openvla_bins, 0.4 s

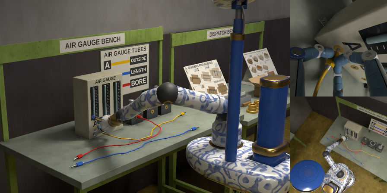R -249 172 2291, -57 31 76, 50 -60 62, 9, tips 0 -18 133, -1 0 123, -17 7 133. Base. Camera 1671, 0 -97 -26

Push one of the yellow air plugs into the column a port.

126 128 130 128 128 128 7 128 128 128 131 130 134 127 128 127 128 128 128
